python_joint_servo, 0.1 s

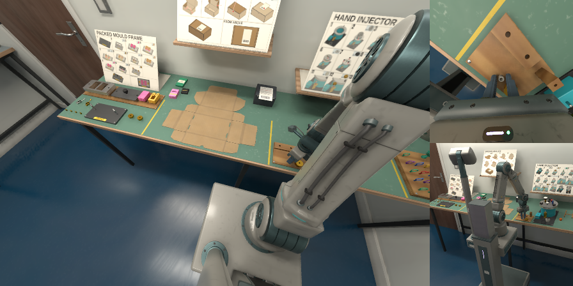R joints 3 17 -18 138 12 26 -81, 368 -108 17, 0 0 -100, 76 -64 0, 20. Torso joints 464. Base. Camera -10 168 635, 51 14 -85, 26 -97 0
arm.servo_j([0.057, 0.304, -0.310, 2.415, 0.217, 0.449, -1.420])
arm.gripper.move(0.020)
torso.move(0.464)
base.move(0.000, 0.000, 0.000)

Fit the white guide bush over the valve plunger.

arm.gripper.move(0.007)
